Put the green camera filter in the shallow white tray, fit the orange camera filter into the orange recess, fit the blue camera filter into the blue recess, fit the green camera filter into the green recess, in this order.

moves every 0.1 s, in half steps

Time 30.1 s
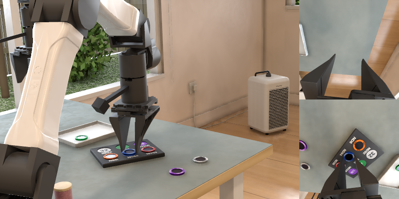C514 R485591492498600506407496535029 L413569573499600498433501574075

R500510498500502500500
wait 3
R500508498500500500500
hold
hold
R502508498500500500511
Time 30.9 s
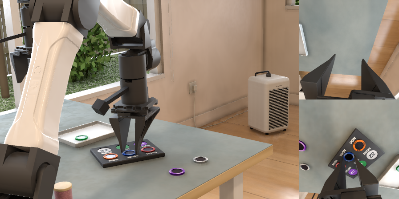C514 R485592492498600506407496536029 L413569573499600498433501574075

hold
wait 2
R500496498
R500476500
R491460511500496500500
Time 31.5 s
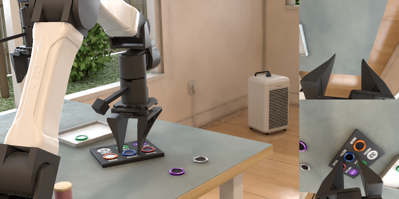C514 R485591492498600505407497536040 L413569573499600498433501574075

R474452535506490499500
R452460558508484499500
R431476570506480499500
R420490577504478500500
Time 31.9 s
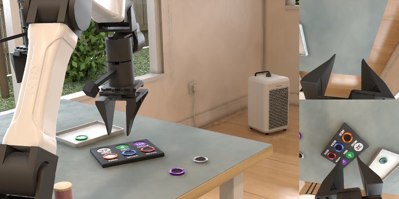C514 R477583501498600509404496526040 L413569573499600498433501574075

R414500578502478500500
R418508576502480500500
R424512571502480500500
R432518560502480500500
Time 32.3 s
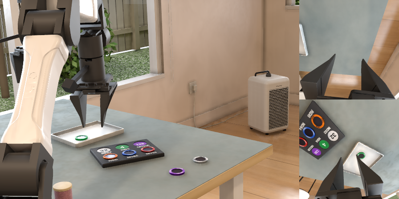C514 R461583517497599513401496512040 L413569573499600498433501574075

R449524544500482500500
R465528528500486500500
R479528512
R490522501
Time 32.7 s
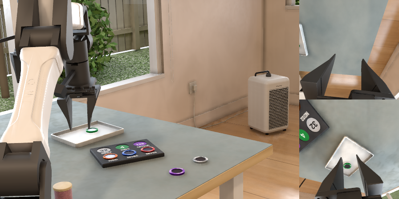C514 R454586523496599514400496503040 L413569573499600498433501574075

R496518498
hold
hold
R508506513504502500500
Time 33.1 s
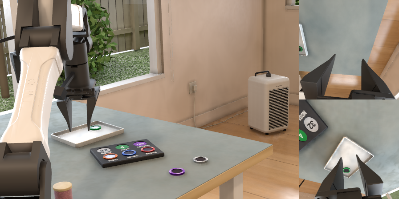C514 R453587523496599514400496503040 L413569573499600498433501574075

R514500531512502499500
R522494554520504500500
R530492569524504499500
R529502563524504499500
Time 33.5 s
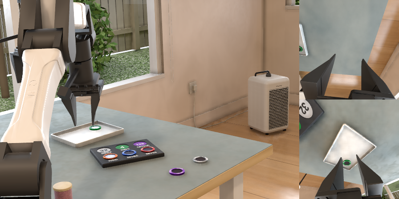C514 R457585532497597526400496505040 L413569573499600498433501574075

R519518544520504498500
R511526523
R505516506504502500500
R502500504
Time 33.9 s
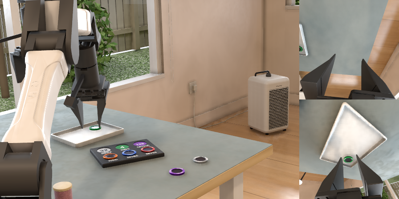C514 R459589538498594533400496506040 L413569573499600498433501574075

hold
hold
hold
R512482519510502501500
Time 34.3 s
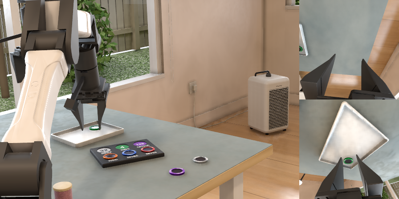C514 R459590538498594533400496506040 L413569573499600498433501574075

R520478530516504500500
R515482528516502498500
R508490517
R507492507
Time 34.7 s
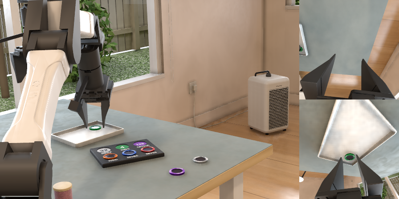C514 R461590541499592539400496507040 L413569573499600498433501574075

hold
hold
R502490504504502502500
R500492504504504502500
R500494504502506502500
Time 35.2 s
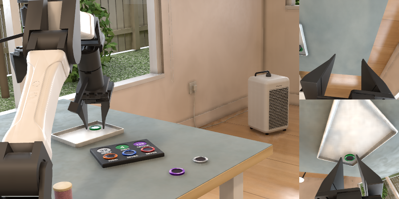C514 R461591542499592539400495508040 L413569573499600498433501574075

R502494504
hold
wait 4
R502494504502502500486
hold
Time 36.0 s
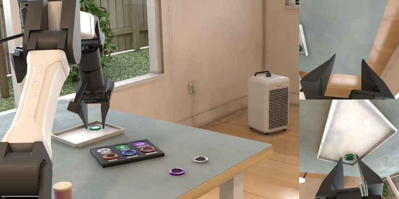C514 R461590542499592539401495509038 L413569573499600498433501574075

hold
R502494504502502500495
hold
hold
R502466504
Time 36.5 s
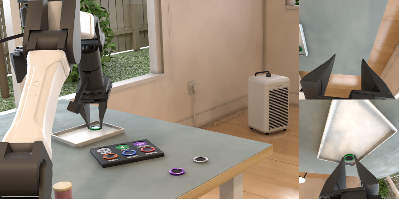C514 R461590541499592539401495509029 L413569573499600498433501574075

R504442502
R514440482502506500500
R525464453500510500500
R539482419498512500500
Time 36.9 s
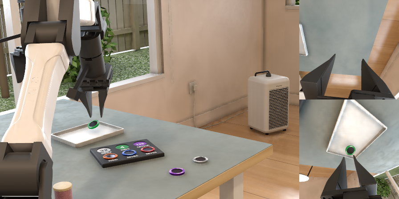C514 R464582536500592539401495513024 L413569573499600498433501574075

R549484402500514500500
R543484421504512500500
R524486459
hold
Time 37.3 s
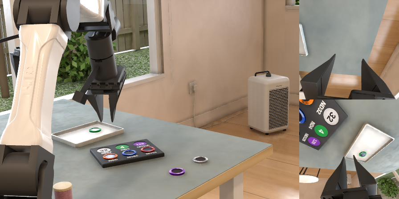C514 R470581523503592539402495519024 L413569573499600498433501574075

R502494498502500500503
R500494498
R500500500500500500500 L500500500
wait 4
R488500517500496500513
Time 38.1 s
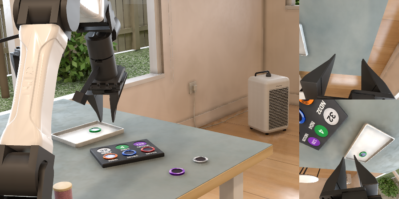C514 R471581523503592539402495520027 L413569573499600498433501574075

R476502535498492500500
R460504559498488498500
R452510570496484498500
R458524555494484499500
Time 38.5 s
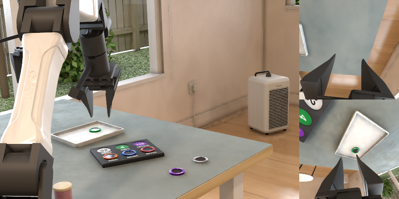C514 R464581534501592539401495513040 L413569573499600498433501574075

R473538531492488499500
R483538512
R492528503496496500500
R496516498
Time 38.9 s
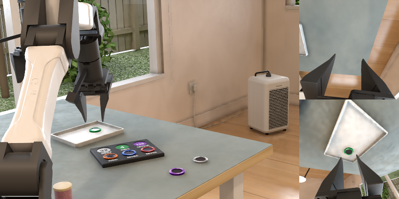C514 R461585538499593537400496508040 L413569573499600498433501574075

R496514498
hold
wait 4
R498518498
R500526498
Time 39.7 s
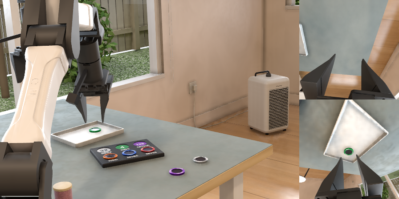C514 R461586538499593537400496508040 L413569573499600498433501574075

R500532498
R496532498498496500500
R500528498
R500524496
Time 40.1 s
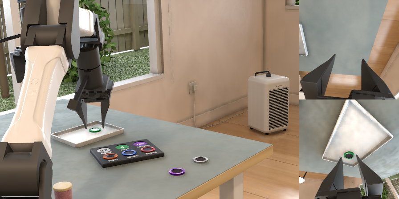C514 R461590538499593537400496507040 L413569573499600498433501574075

R498520496
hold
R498512498498498500486
hold
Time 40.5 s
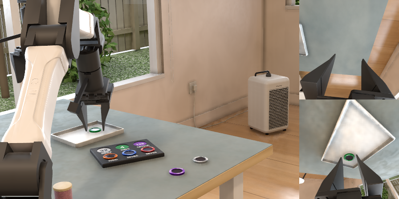C514 R461591538499593537400496507033 L413569573499600498433501574075

R500510498
R500510498498500500495
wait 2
R500488498
R500470496
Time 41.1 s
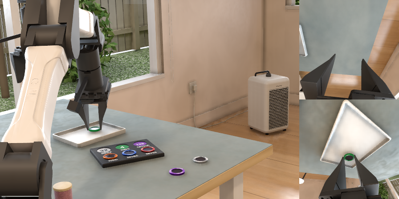C514 R461589537499593536400496507029 L413569573499600498433501574075

R492468481498498500500
R484482462500496500500
R475488440500494500500
R470486435504494500500
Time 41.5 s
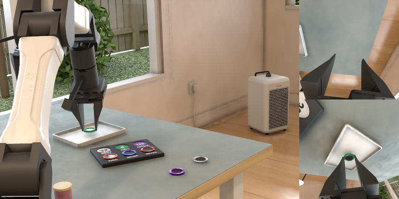C514 R458588530498594534400496505029 L413569573499600498433501574075

R474488447506494499500
R479496460
R488502479
R493504491
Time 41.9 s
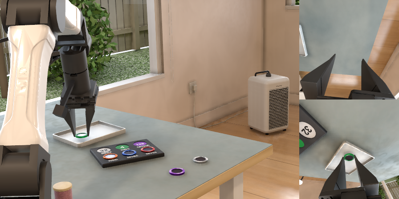C514 R454589521497594535400496503029 L413569573499600498433501574075

R498500498
hold
hold
hold
R498500502
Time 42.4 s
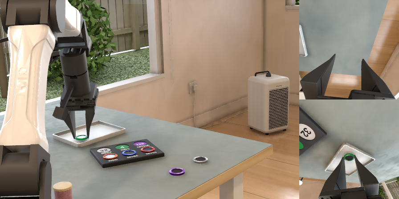C514 R454590521497594535400496503029 L413569573499600498433501574075

R496508502
R496510500
R498510500
hold
hold
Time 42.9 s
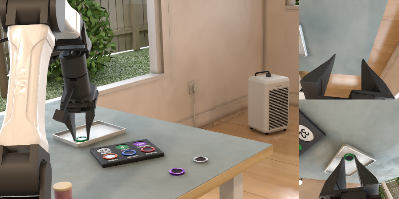C514 R454591521497593535400496503029 L413569573499600498433501574075

R498510500502500500511
hold
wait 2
R498508498
R498492498
